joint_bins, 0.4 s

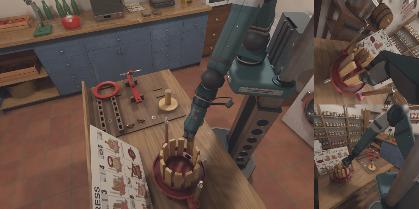R joints -61 26 119 -4 -2, 308 481 193, 4 3 -100, 46 89 4, 1, tips 15 34 124, 16 57 126, 6 45 65. Torso joints 753. Base. Camera 330 877 774, 18 -68 -71, -98 -21 -5

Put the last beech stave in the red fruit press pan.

128 129 127 127 129 0 128 128 128 128 128 128 128 128 128 128 128 128 128
